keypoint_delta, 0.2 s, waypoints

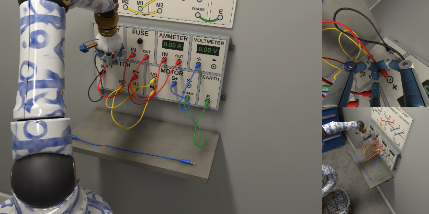R -164 388 1046, -3 90 44, -10 -44 89, 0, tips 0 -1 133, 9 6 133, -10 6 132. Base. Camera 1456, 2 47 88, 100 -5 0

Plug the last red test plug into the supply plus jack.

R502500504t500504498i496497497m504497498 B500500500
